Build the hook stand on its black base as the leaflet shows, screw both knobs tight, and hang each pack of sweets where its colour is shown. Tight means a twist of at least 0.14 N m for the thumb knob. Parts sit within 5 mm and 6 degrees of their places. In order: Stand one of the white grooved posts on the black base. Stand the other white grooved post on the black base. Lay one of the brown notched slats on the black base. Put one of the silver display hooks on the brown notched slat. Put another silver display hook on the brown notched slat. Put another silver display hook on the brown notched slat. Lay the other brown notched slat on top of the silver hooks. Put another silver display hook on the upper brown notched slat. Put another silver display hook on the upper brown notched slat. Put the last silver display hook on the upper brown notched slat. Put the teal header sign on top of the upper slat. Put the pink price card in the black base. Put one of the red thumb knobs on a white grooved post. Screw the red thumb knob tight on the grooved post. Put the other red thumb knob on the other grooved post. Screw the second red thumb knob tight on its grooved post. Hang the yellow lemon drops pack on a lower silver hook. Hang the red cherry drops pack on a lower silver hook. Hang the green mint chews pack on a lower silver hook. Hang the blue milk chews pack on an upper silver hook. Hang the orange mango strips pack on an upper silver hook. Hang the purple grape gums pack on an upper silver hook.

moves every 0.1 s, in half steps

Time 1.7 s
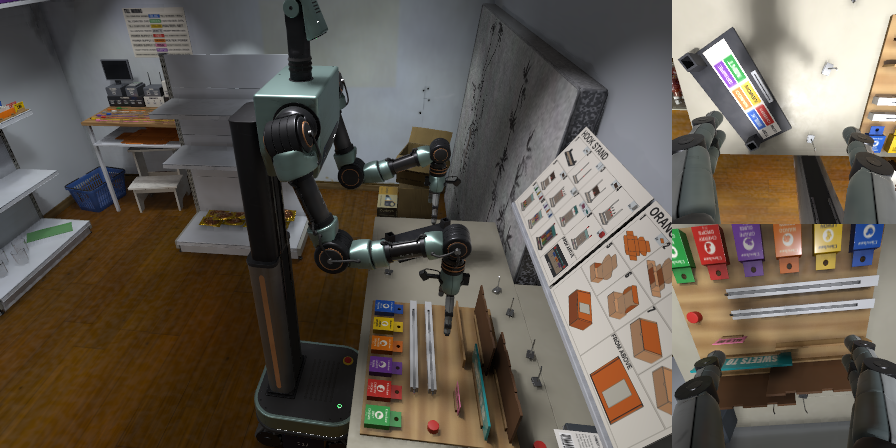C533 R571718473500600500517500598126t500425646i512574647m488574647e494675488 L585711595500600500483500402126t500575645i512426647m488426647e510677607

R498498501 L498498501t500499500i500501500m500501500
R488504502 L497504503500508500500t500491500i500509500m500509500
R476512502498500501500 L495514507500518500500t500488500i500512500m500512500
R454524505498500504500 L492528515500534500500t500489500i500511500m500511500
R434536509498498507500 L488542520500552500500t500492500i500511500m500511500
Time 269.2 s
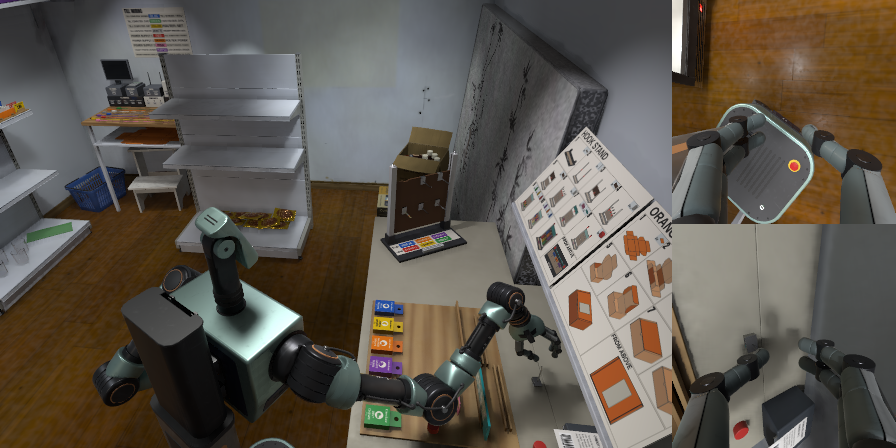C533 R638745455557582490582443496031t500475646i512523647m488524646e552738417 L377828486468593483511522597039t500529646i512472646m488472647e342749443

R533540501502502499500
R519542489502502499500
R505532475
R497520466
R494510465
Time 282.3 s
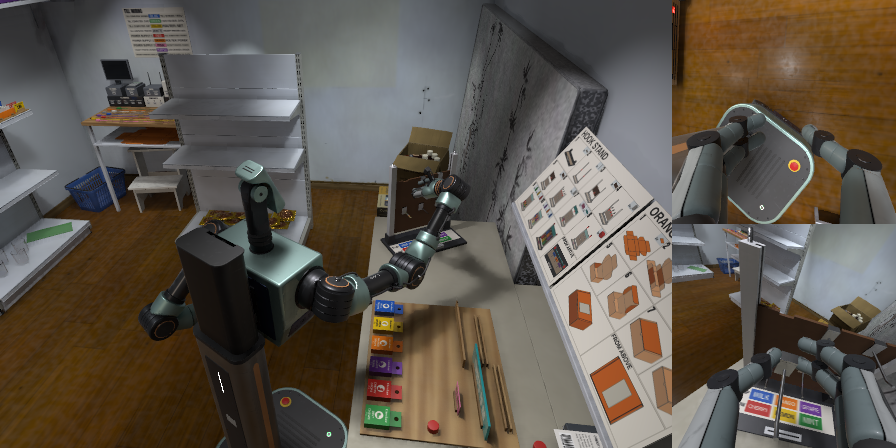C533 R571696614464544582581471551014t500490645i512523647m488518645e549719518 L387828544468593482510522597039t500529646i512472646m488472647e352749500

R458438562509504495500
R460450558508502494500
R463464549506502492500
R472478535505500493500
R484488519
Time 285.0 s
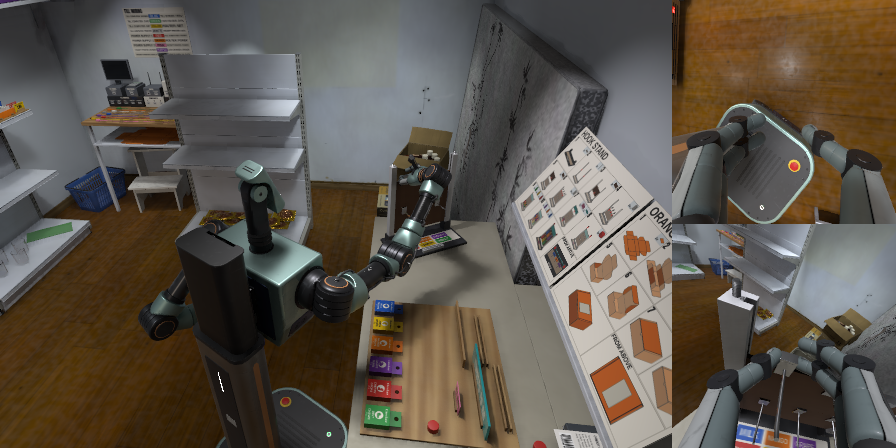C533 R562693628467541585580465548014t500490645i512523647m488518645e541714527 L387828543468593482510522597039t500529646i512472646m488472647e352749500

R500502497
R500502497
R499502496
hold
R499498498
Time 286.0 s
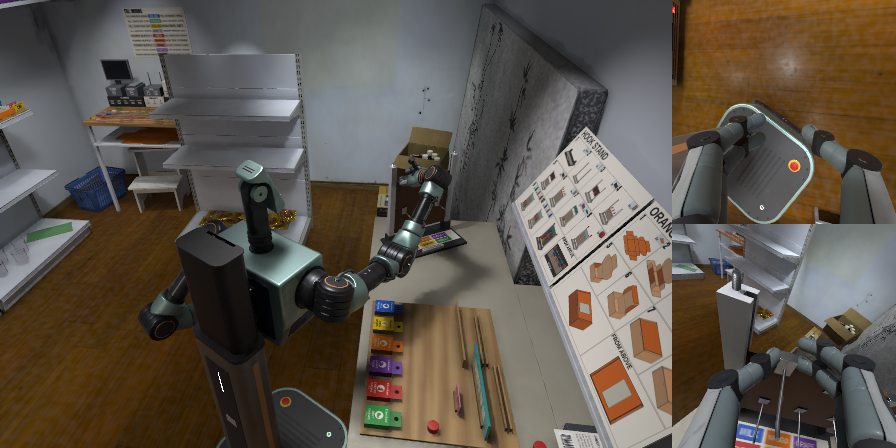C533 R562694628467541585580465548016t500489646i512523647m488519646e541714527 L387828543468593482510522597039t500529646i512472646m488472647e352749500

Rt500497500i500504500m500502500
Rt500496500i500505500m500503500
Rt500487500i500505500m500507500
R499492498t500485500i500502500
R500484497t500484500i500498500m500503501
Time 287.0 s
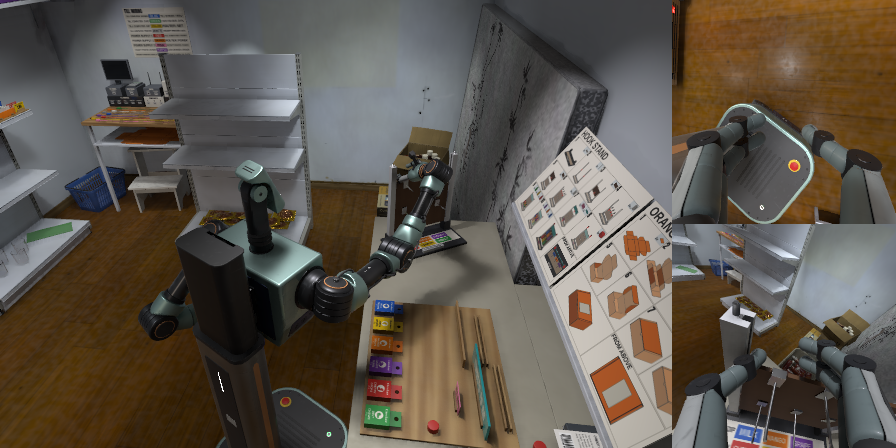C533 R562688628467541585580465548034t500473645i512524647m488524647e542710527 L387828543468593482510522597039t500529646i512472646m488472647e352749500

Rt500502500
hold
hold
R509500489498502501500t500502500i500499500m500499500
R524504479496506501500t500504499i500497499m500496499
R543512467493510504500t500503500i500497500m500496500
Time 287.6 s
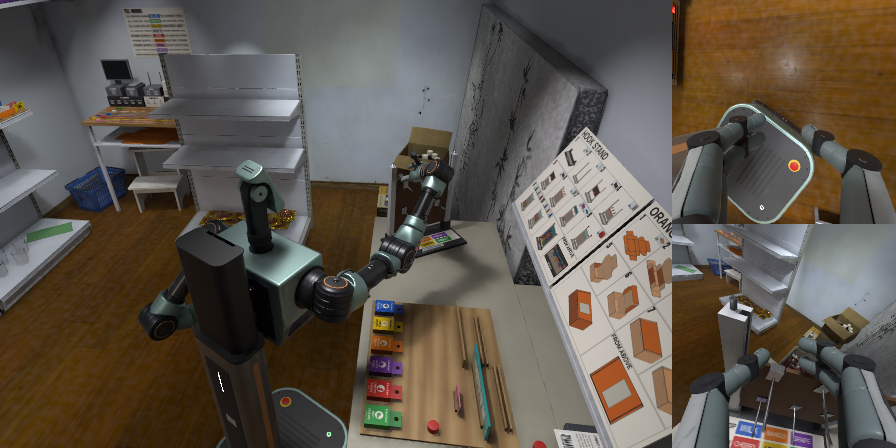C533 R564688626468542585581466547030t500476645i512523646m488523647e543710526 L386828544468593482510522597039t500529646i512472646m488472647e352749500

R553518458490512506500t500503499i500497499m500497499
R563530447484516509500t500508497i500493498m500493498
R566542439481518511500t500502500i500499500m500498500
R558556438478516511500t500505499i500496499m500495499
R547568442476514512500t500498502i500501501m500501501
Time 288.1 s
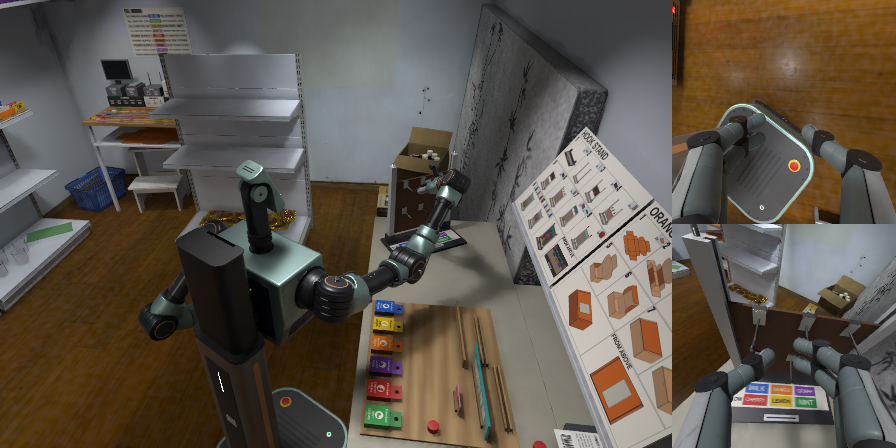C533 R581699612476553582590480539019t500482644i512518645m488517646e550715518 L387828543468593482510522597039t500529646i512472646m488472647e352749500

R536578446475514511500t500497502i500502501m500503501
R530584446475512511500
R529584447477512509500
R529580447480514507500t500499500m500501500
R533568449483514504500
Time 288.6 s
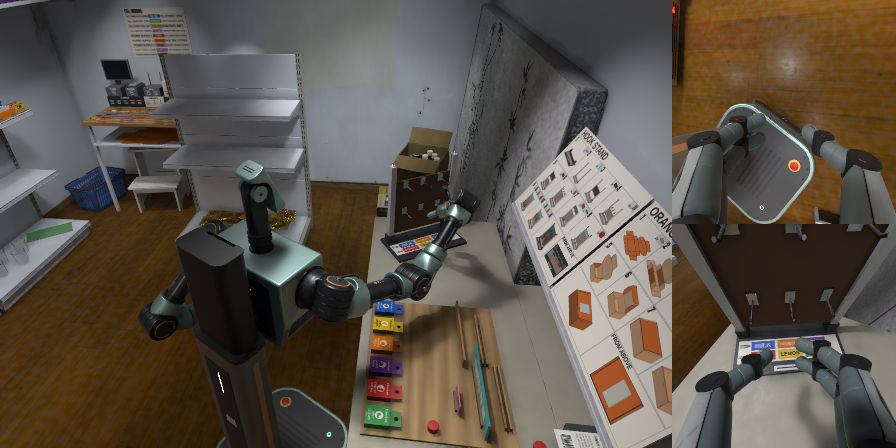C533 R590721598480567572595496530024t500479646i512520646m488520647e553726510 L387828543468593482510522597039t500529646i512472646m488472647e352749500

R532548454487512503500
R529532463490510501500
R519518473494508500500
R510506487
hold
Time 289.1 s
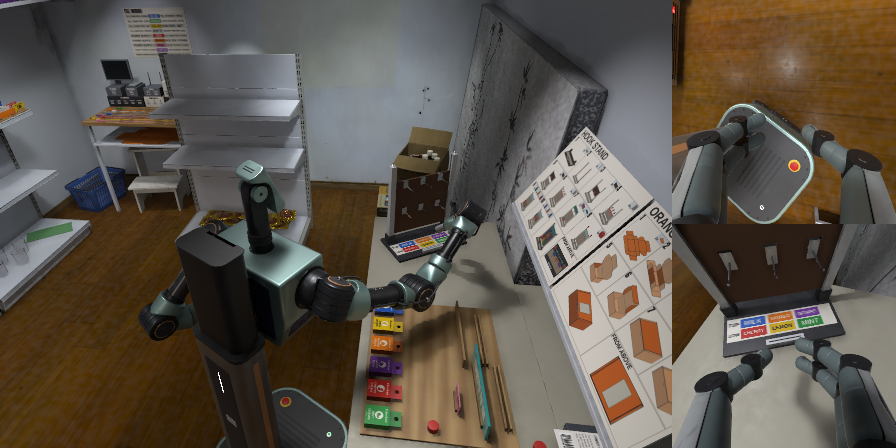C533 R596730589485572568597499522024t500479646i512520646m488520647e555730504 L387828543468593482510522597039t500529646i512472646m488472647e352749500

hold
hold
R497496500 L499498498
R497492500 L499494498
R499484498e500488500 L499486498e500488500
R499478498e500478500 L500478500e501478502
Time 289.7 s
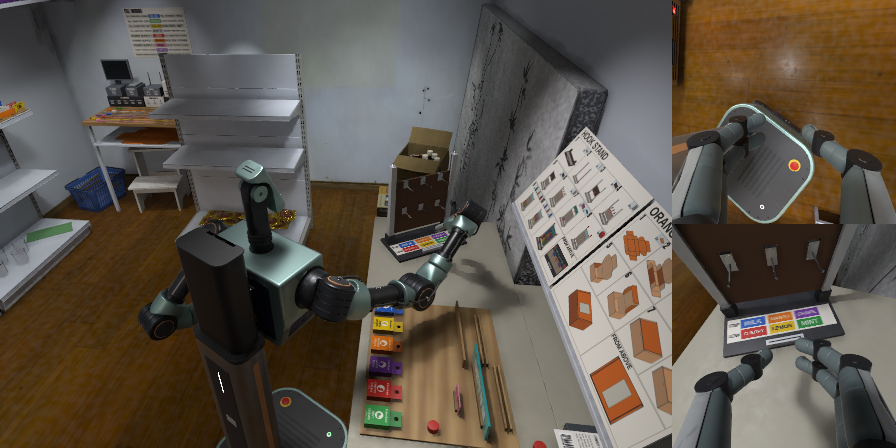C533 R596729590485572568597499522024t500479646i512520646m488520647e555728505 L387826543468593482510522597039t500529646i512472646m488472647e351748500

R499472498e499472498 L500474500e503472500
R499468498e500468500 L499470498e503468500
R499460498e500462500 L499462498e500462500
R499452498e501456502 L499454498e498458501
R499448498e500454503 L499450498e497458503
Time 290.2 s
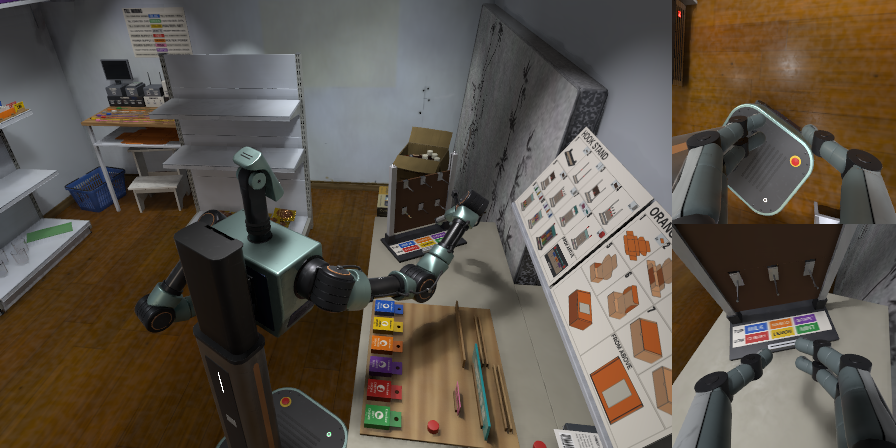C533 R596719590485572568597499522024t500479646i512520646m488520647e555719505 L387817543468593482510522597039t500529646i512472646m488472647e352739500

R499448498e500454503 L500448500e497458503
R497450500e500456503 L498452501e497458503
R497456500e498460501 L497460500e500460503
R499458498e500460500 L499460498e502460499
R499458498e500460500 L499460498e502460499
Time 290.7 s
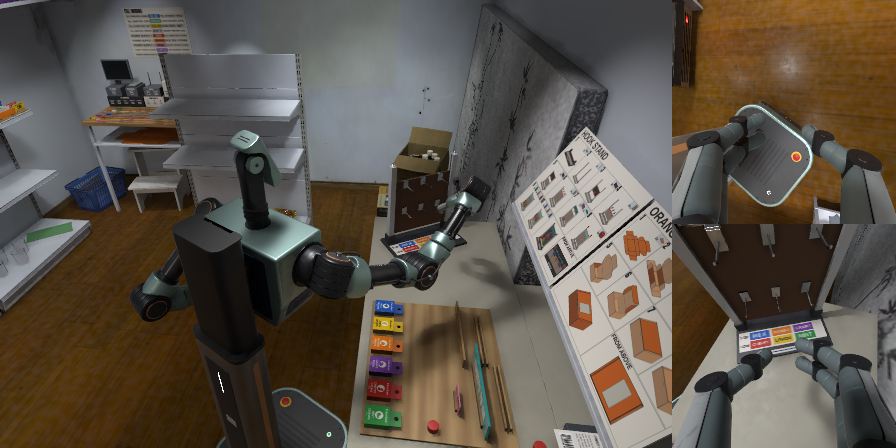C533 R596707590485572568597499522024t500479646i512520646m488520647e555707505 L387805543468593482510522597039t500529646i512472646m488472647e351728500

R499456498e500458500 L499458498e500460500
R499458498e500460500 L499460498e501460502
R499458498e500460500 L500458500e501460502
R499456498e500458500 L500458500e503460500
R497458497e500460500 L499460498e503460500
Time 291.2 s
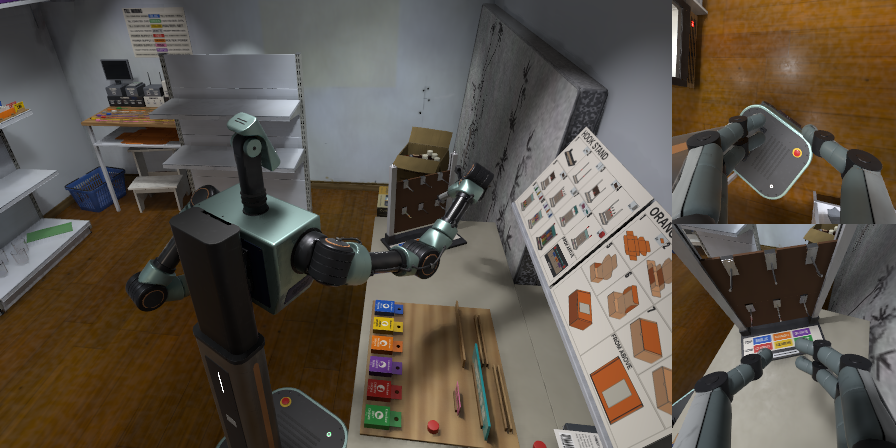C533 R596696590485572568597499522024t500479646i512520646m488520647e555696505 L387794544468593482510522597039t500529646i512472646m488472647e351717500

R497456497e500458500 L499456498e500458500
R499456498e500458500 L499458498e500458500
R499456498e500458500 L499460498e501460502
R499458498e500460500 L499460498e501460502
R499460498e500460500 L500460500e501460502
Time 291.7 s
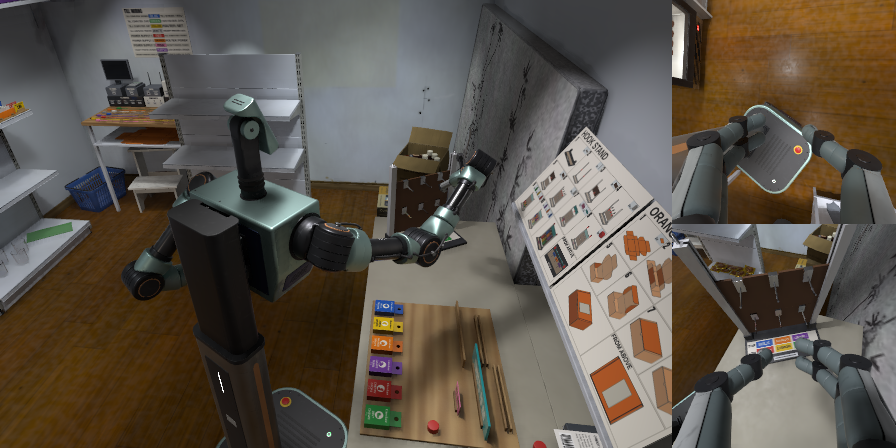C533 R596685590485572568597499522024t500479646i512520646m488520647e555685505 L387783543468593482510522597039t500529646i512472646m488472647e351706500

R499454498e498456501 L499456498e500458500
R497452500e498456501 L499454498e500458500
R496456498e498458501 L499458498e500460500
R497458497e500460500 L497460500e501460502
R499454498e500456500 L497456500e500458503
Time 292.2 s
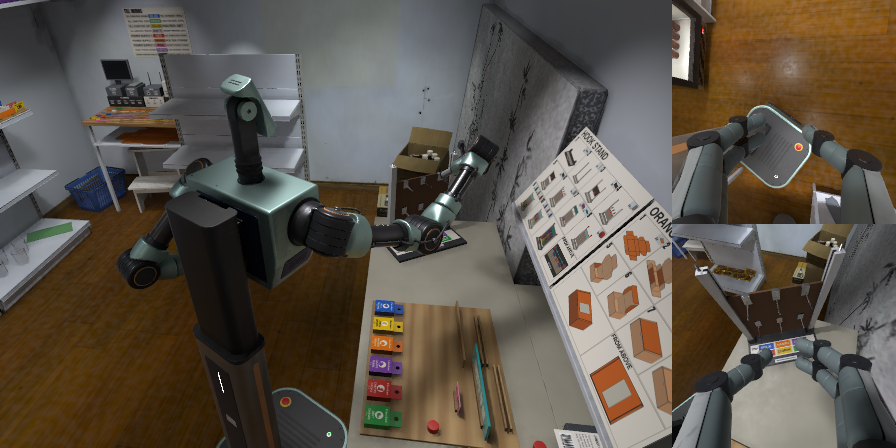C533 R596674590485572568597499522024t500479646i512520646m488520647e555674505 L387772543468593482510522597039t500529646i512472646m488472647e351694500

R499454498e500456500 L500454500e501458502
R499454498e498456501 L499456498e500458500
R499456498e500458500 L499458498e500460500
R499456498e500458500 L499458498e500460500
R497460500e498460501 L499460498e503462500
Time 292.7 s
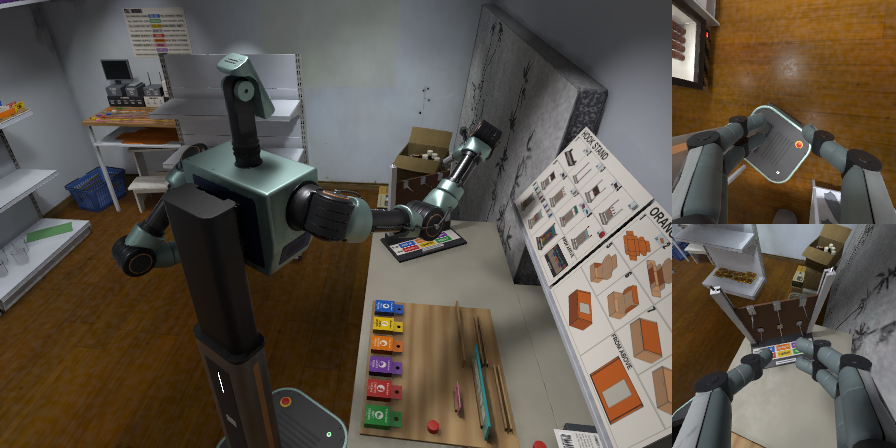C533 R596662590485572568597499522024t500479646i512520646m488520647e555663505 L387760543468593482510522597039t500529646i512472646m488472647e351683500

R499458498e498460501 L499460498e501462502
R497460497e500462500 L499462498e501462502
R497458497e500460500 L499460498e501460502
R499458498e498460501 L499460498e501460502
R499456498e498458501 L499458498e501460502
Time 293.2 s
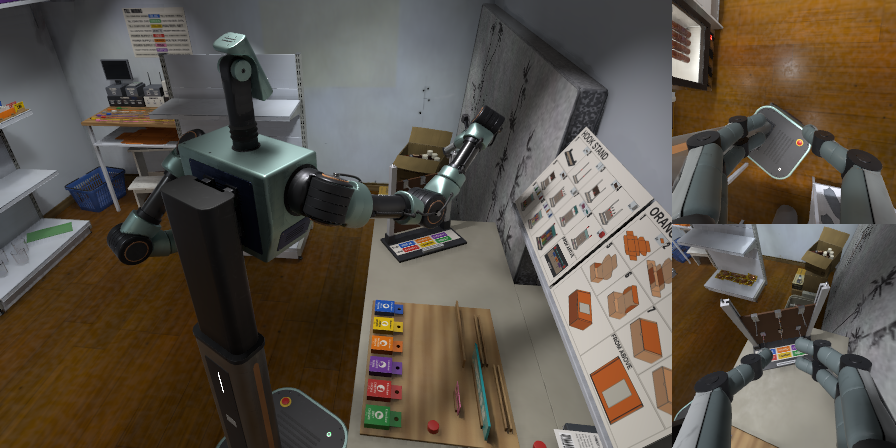C533 R596652590485572568597499522024t500479646i512520646m488520647e555652505 L387750543468593482510522597039t500529646i512472646m488472647e351672500

R497458500e498460501 L499458498e501460502
R496456498e498458501 L499456498e501460502
R497456497e500458500 L499458498e501460502
R499456498e500458500 L497460500e501460502
R499456498e500456500 L497458500e501460502
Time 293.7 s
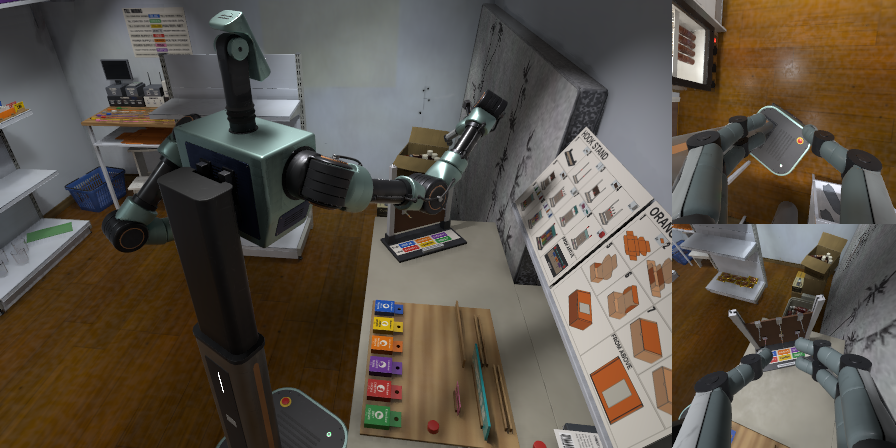C533 R596641590485572568597499522024t500479646i512520646m488520647e555641505 L387739543468593482510522597039t500529646i512472646m488472647e351662500

R499456498e498458501 L499456498e501458502
R497458497e500460500 L499460498e503460500
R497464497e499464498 L499468498e504464499
R499472498e499468498 L499472498e506468500
R499478498e497476500 L499478498e503476500
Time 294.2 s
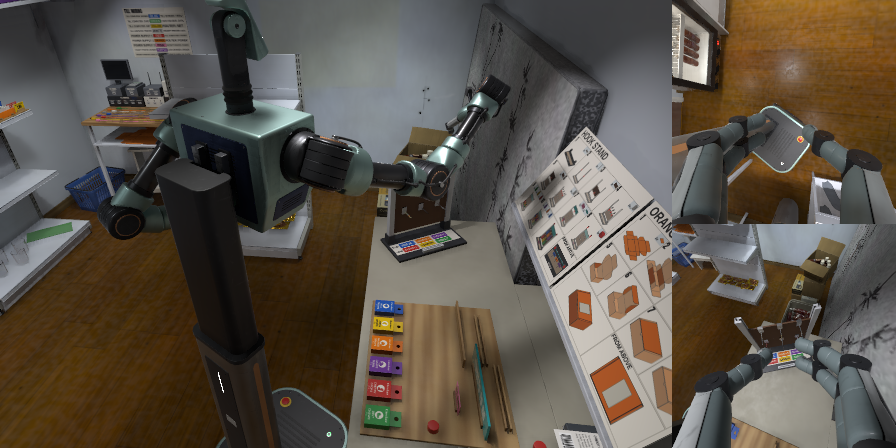C533 R596632590485572568597499522024t500479646i512520646m488520647e555631505 L387729543468593482510522597039t500529646i512472646m488472647e352651500

R496486498e498486501 L499486498e501488502
R496492498 Le501496502
hold
R499496498
hold
hold
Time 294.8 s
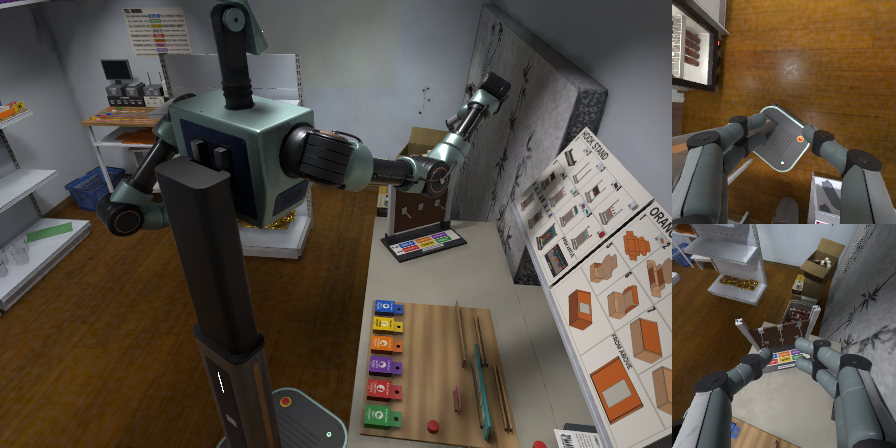C533 R596630590485572568597499522024t500479646i512520646m488520647e555630505 L387728543468593482510522597039t500529646i512472646m488472647e352649500

R502512490497502500500
R507528484496504501500
R512552474493506504500
R517570465490508503500
R521586454487510503500
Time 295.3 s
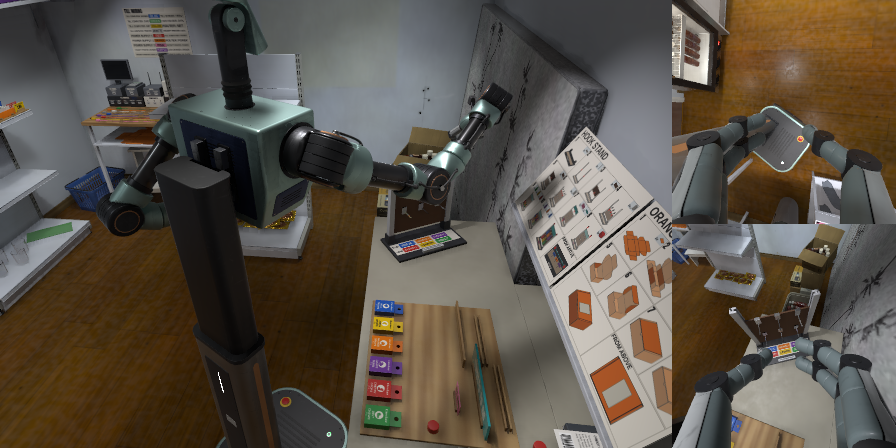C533 R599641585486575565598502518024t500479646i512520646m488520647e555634500 L387728543468593482510522597039t500529646i512472646m488472647e352649500

R522596445485512504500
R519598439484512503500
R515592437484510503500
R513592434484510503500
R512594430483510504500
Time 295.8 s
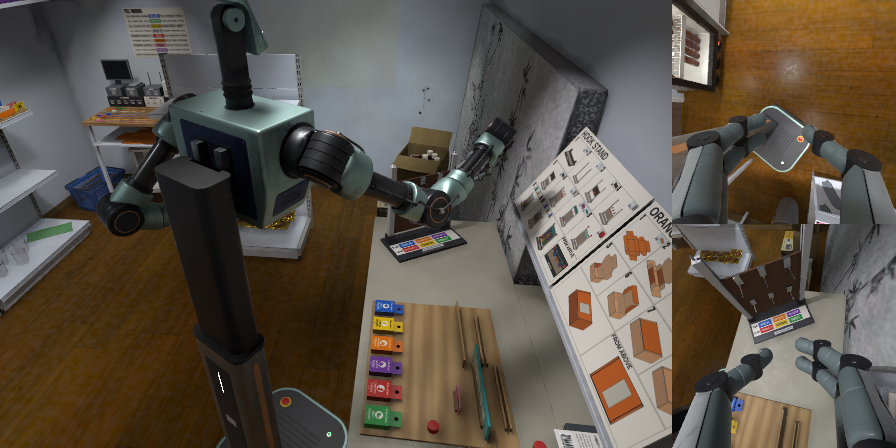C533 R605667569490583554599507507024t500479646i512520646m488520647e554645488 L387728543468593482510522597039t500529646i512472646m488472647e352649500

R509588430483510501500
R506588427483510501500
R504586424483508501500
R503580419481508503500
R500576416480508501500
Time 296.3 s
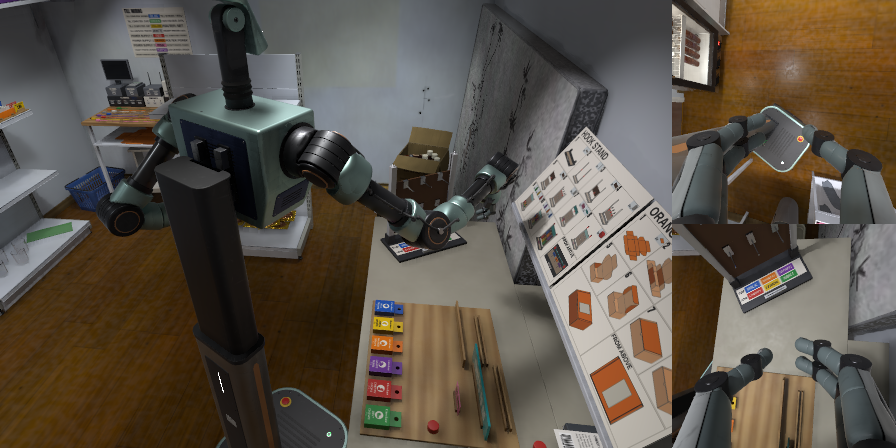C533 R607691549492591541599510498024t500479646i512520646m488520647e551652475 L387728543468593482510522597039t500529646i512472646m488472647e352649500

R499576415482508500500
R496574412482508500500
R493572409480506501500
R491566408480504498500
R490566404480504498500
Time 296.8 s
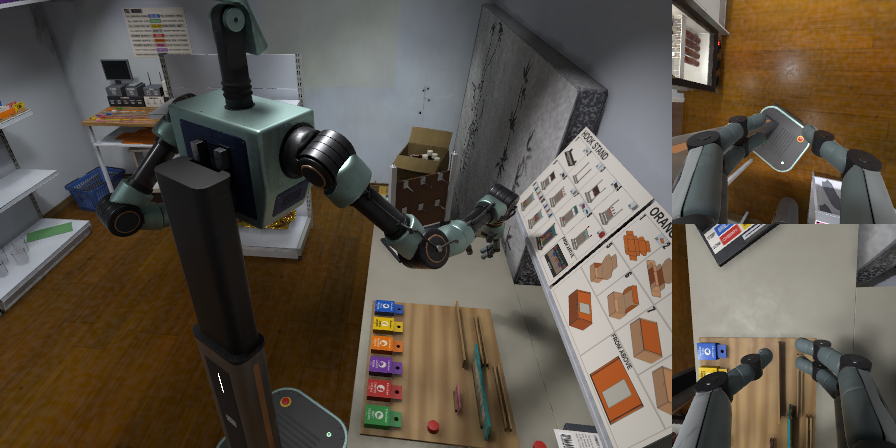C533 R606711525494597525599509490024t500479646i512520646m488520647e548657460 L387728543468593482510522597039t500529646i512472646m488472647e352649500

R488560403479506500500
R487554401479504500500
R483552396479504500500
R483550394479502500500
R483546394479502500500
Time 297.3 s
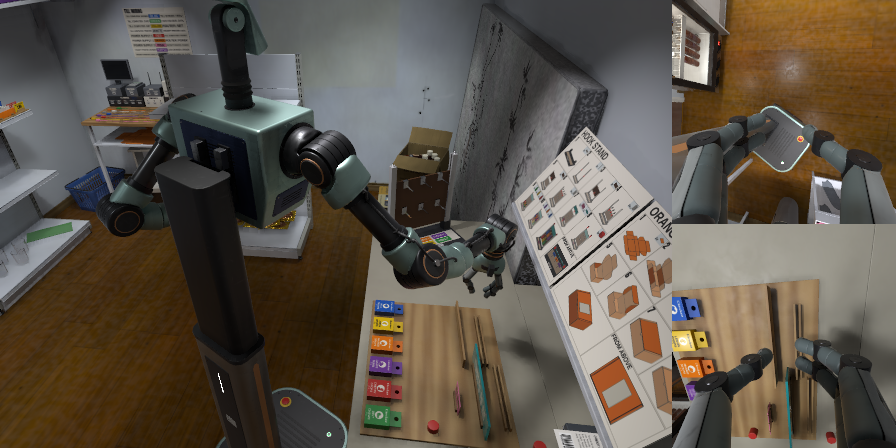C533 R603727497494600507599507485024t500479646i512520646m488520647e544657445 L387728543468593482510522597039t500529646i512472646m488472647e352649500

R481542393479502500500
R479536392477500498500
R480532389477500498500
R478526390477498498500
R478522390476498499500
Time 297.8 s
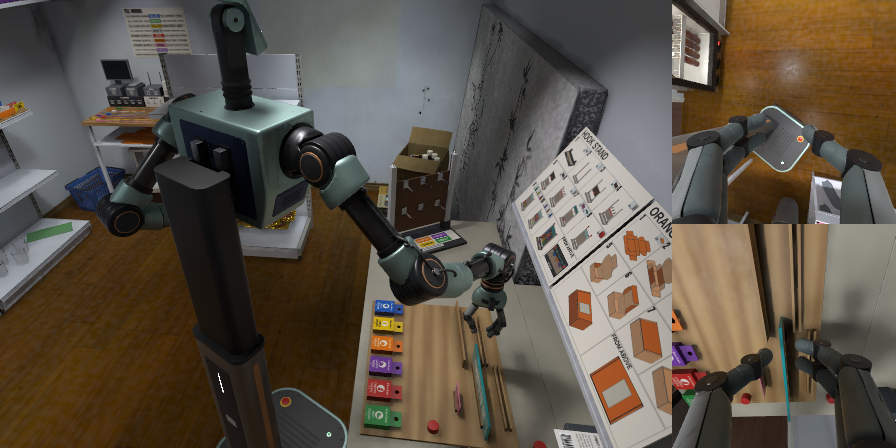C533 R598737468495599487599502484024t500479646i512520646m488520647e540654430 L387728543468593482510522597039t500529646i512472646m488472647e352649500

R479518397479498500500
R478514403480498501500
R483506420483496501500
R487502448487498500500
R492500472
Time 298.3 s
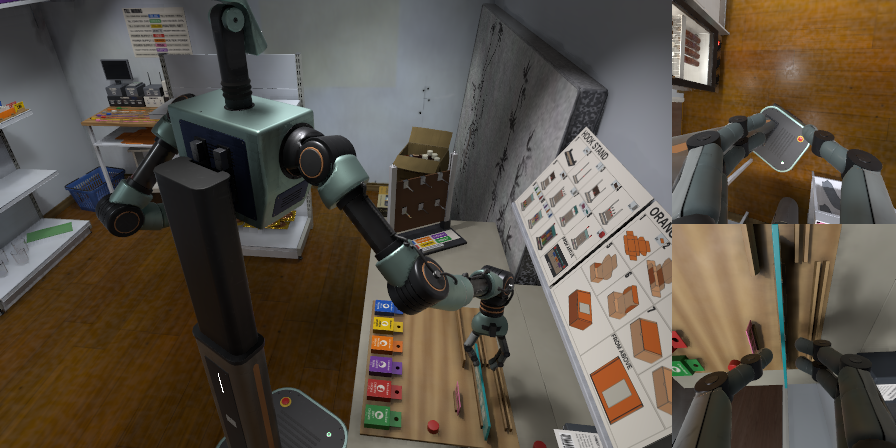C533 R593740445495595471599500486024t500479646i512520646m488520647e538649421 L387728543468593483510522597039t500529646i512472646m488472647e352649500

R495500488497500500500
hold
hold
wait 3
R497496503
R498496504
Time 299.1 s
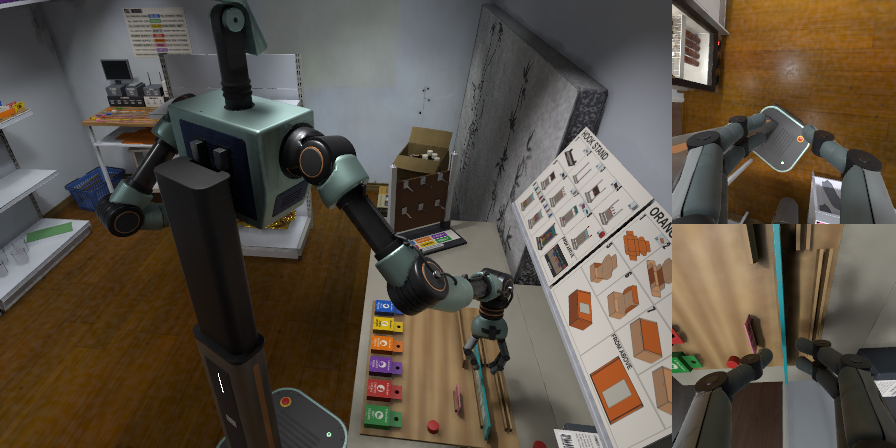C533 R593740443495595470599500486024t500479646i512520646m488520647e538648420 L387728543468593483510522597039t500529646i512472646m488472647e352649500

hold
hold
hold
R497512497
R496528493
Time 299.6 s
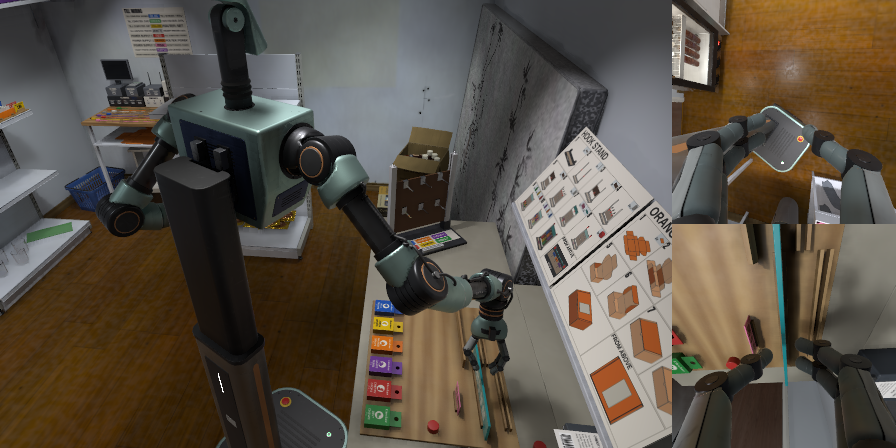C533 R592742443495595469599500486024t500479646i512520646m488520647e537649421 L387728543468593483510522597039t500529646i512472646m488472647e352649500

R495540488
R497542487
R497542487
R497540490
R497534490
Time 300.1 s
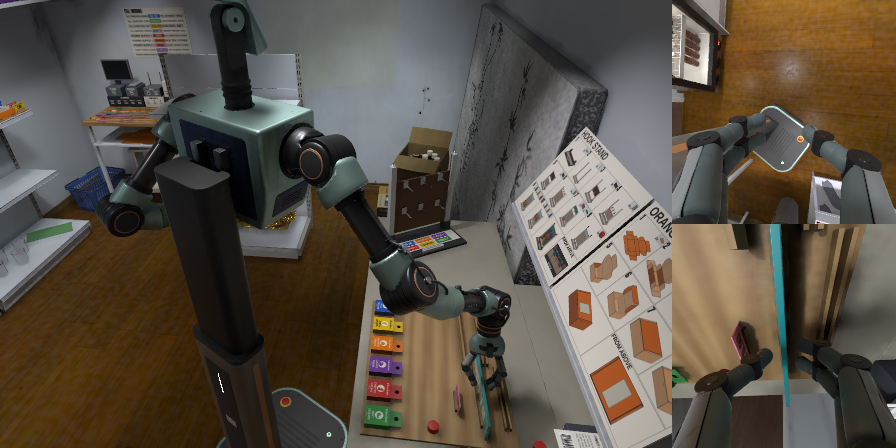C533 R592753440495595470599501486024t500479646i512520646m488520647e534655426 L387728543468593483510522597039t500529646i512472646m488472647e352649500

R498524491
R499514496
hold
hold
hold
Rt500505500i500496500m500495500
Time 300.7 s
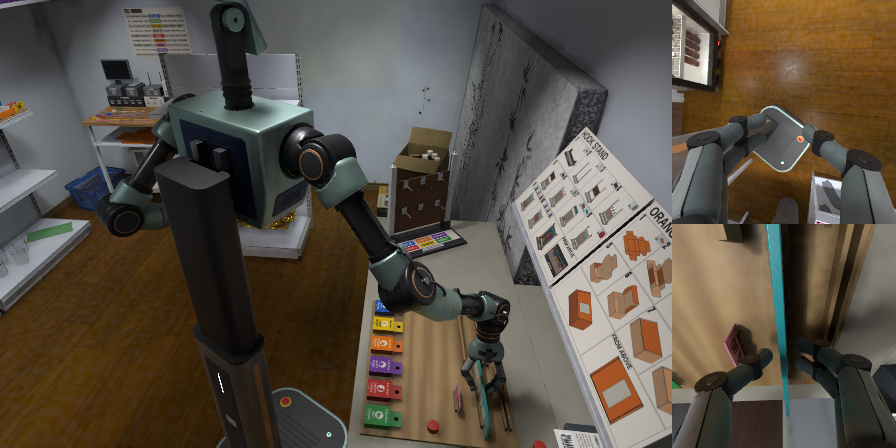C533 R592756439495595470599500486024t500479646i512520646m488520647e534657429 L387728543468593483510522597039t500529646i512472646m488472647e352649500

hold
Rt500505500i500495500m500495500
Rt500505500i500495500m500495500
Rt500505500i500495500m500495500
Rt500505500i500495500m500495500
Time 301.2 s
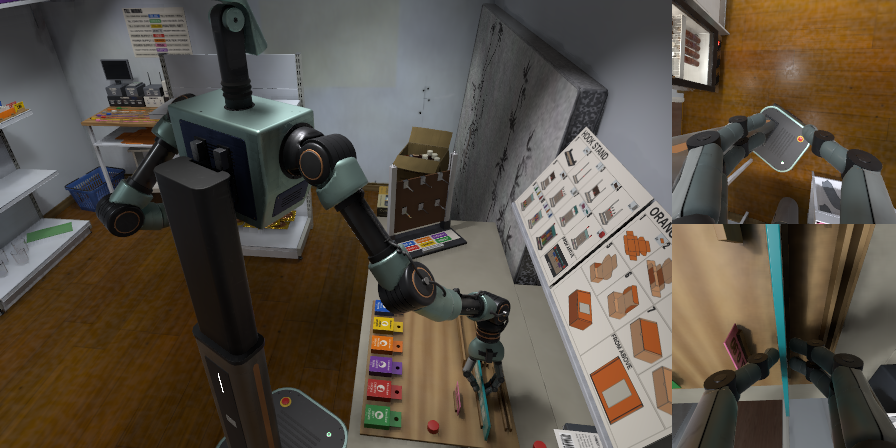C533 R592756439495595470599500486008t500487646i512513646m488512647e534657429 L387728543468593483510522597039t500529646i512472646m488472647e352649500

Rt500505500i500495500m500495500
Rt500505500i500495500m500495500
Rt500501500i500495500m500499500
Rt500506497i500496498m500495498
Rt500518491i500488494m500487494
Rt500528483i500480489m500479489
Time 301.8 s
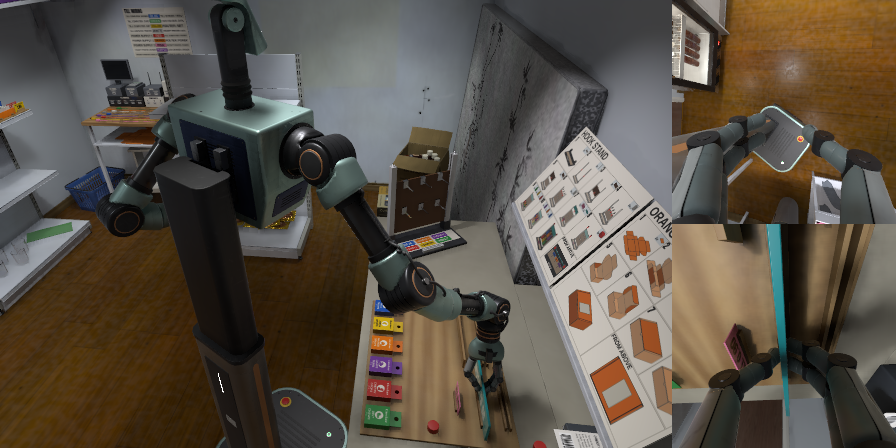C533 R592756439495595469599500486001t500491645i512509646m488509647e534657429 L387728543468593483510522597039t500529646i512472646m488472647e352649500

Rt500530481i500478488m500476487
Ri500477488
R498490501t500528482
R498480501m500476487
R497466500
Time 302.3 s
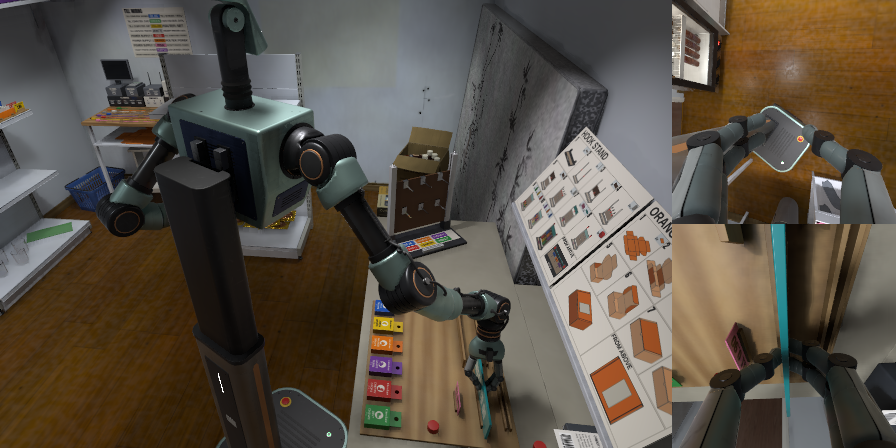C533 R592754439496595469599500486000t500492645i512509646m488509646e534656427 L387728543468593483510522597039t500529646i512472646m488472647e352649500

R497452500
R499444498
R499442498
R498450501500500500500
R498460501
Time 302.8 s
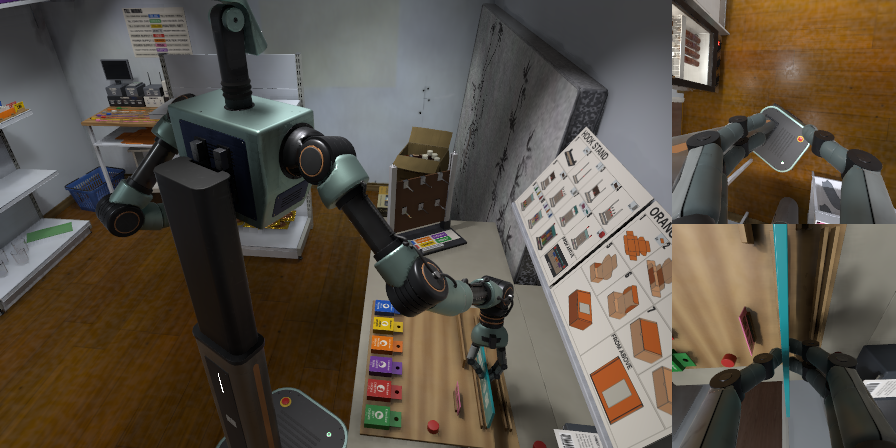C533 R592741438496595469599500486000t500492645i512509646m488509646e537646418 L387728543468593483510522597039t500529646i512472646m488472647e352649500

R498474501
hold
hold
hold
R500496516501494502500
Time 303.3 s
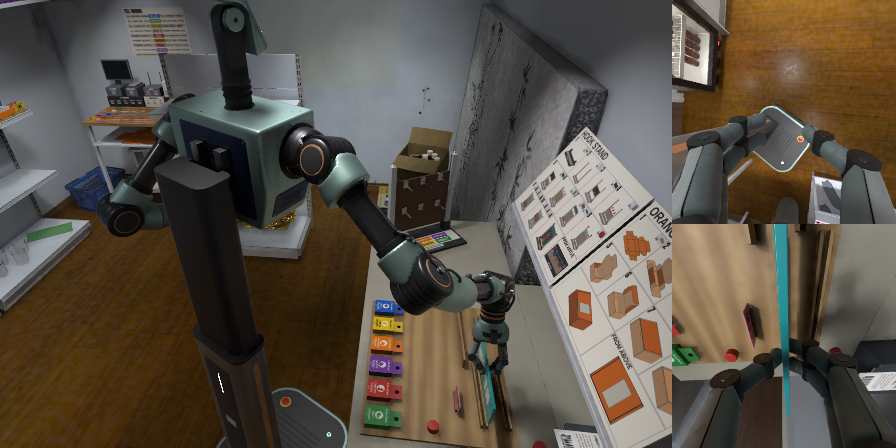C533 R592739439496595470599500486000t500492645i512509646m488509646e538643416 L387728543468593483510522597039t500529646i512472646m488472647e352649500

R503494534504488502500
R507492557505480503500
R508490574508472504500
R512484592510466505500
R516478602510462505500
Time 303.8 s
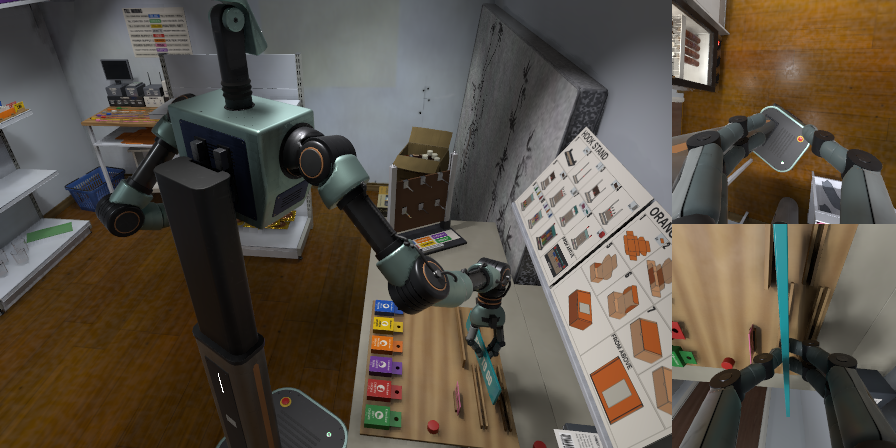C533 R594737454498597475600503506000t500492645i512509646m488509646e538650423 L387728543468593483510522597039t500529646i512472646m488472647e352649500

R516472609511460504500
R514470601511462504500
R512470589510468502500
R509470576507472499500
R505476556504480499500
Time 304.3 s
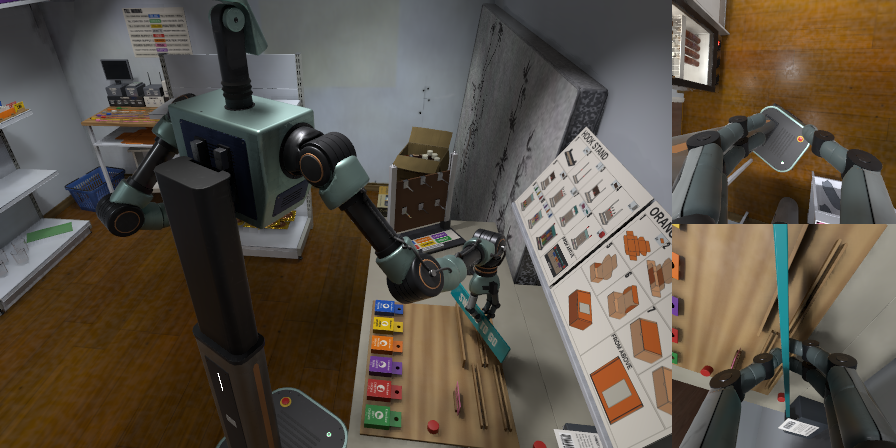C533 R599730480503599483592504538000t500492645i512509646m488509646e539657437 L387728543468593483510522597039t500529646i512472646m488472647e352649500

R503482534503488500500
R500490516503494500500
hold
hold
hold
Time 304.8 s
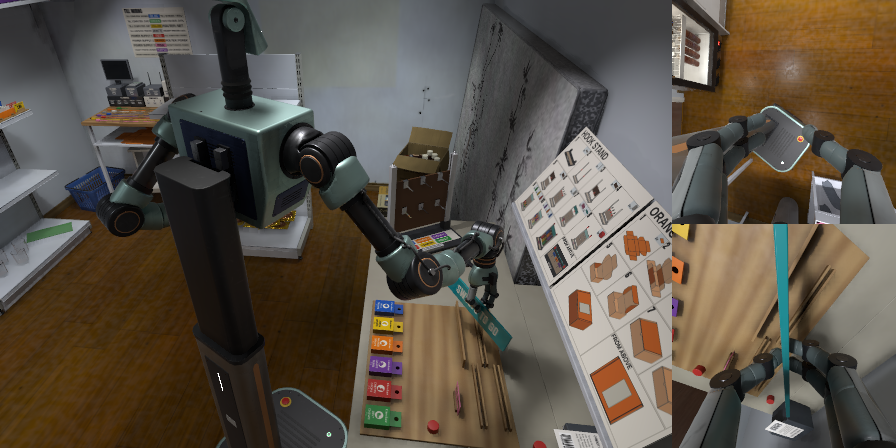C533 R599727484503599485590503544000t500492645i512509646m488509646e540658440 L387728543468593482510522597039t500529646i512472646m488472647e352649500

R498498501
R498498501 B502503500
B509511500
B519522500
B529533500
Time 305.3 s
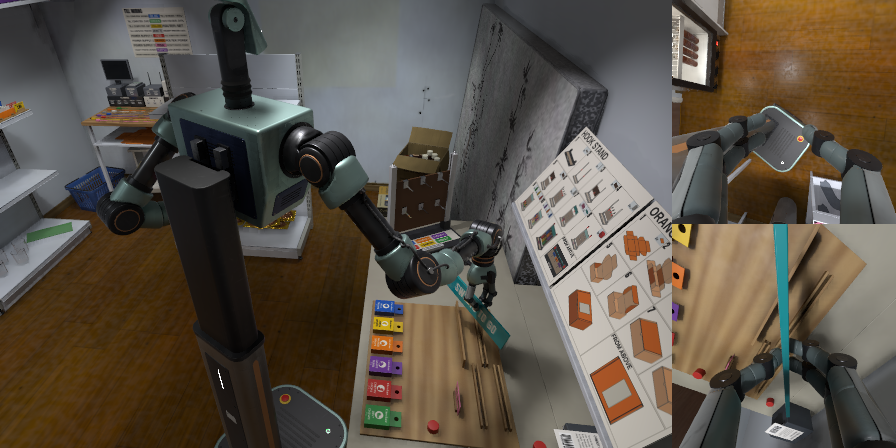C533 R598728488503599486590503544000t500492645i512509646m488509646e538658445 L386727547468593483510521597039t500529646i512472646m488472647e351649506

B535541500
L497502515 B538546500
B538545500
B535541500
B529534501
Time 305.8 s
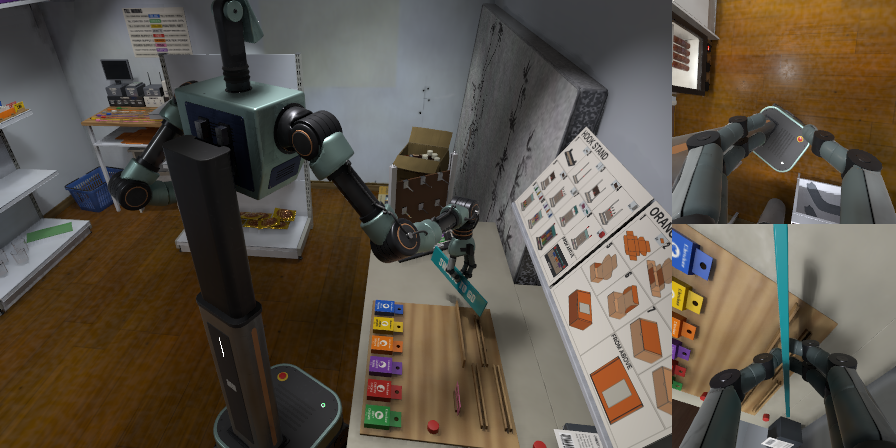C533 R592727521504599485590504544000t500492645i512509646m488509646e533658474 L379728580468593482510522597039t500529646i512472646m488472647e345649535

B521525501
Rt500527483i500476487 B511513500
hold
hold
hold
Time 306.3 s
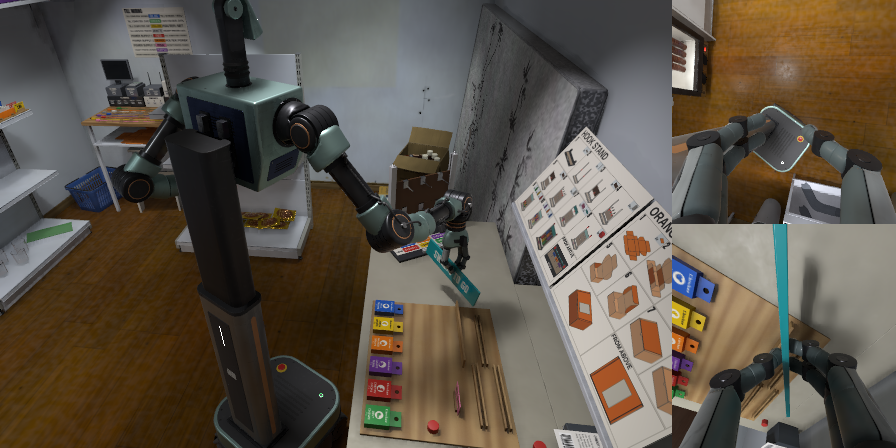C533 R590727528504599485590503544000t500492645i512509646m488509646e531658483 L378728587468593482510522597039t500529646i512472646m488472647e343649543

hold
hold
hold
hold
hold
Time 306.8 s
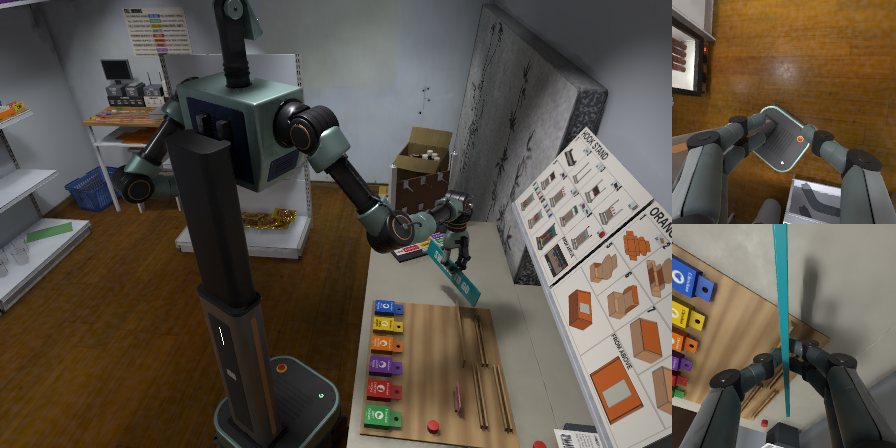C533 R591728529504599485590503544000t500492645i512509646m488509646e531658483 L378728587468593482510522597039t500529646i512472646m488472647e343649544

hold
R498494513503496500500
R497488534506492500500
R498478562508486501500
R497470581513482500500
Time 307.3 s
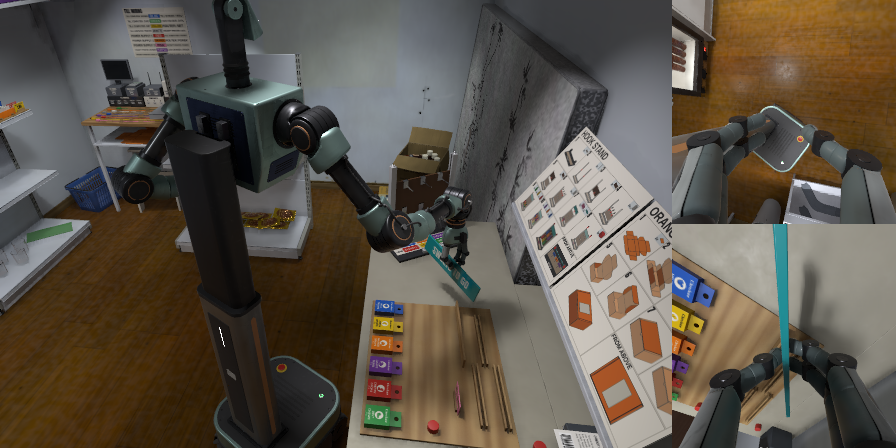C533 R591726535504599489587502549000t500492645i512509646m488509646e531660487 L378728587468593483510522597039t500529646i512472646m488472647e343649544

R499460598516476500500
R500454602514474498500
R501448604513474497500
R500442605515474496500
R500438602515474496500
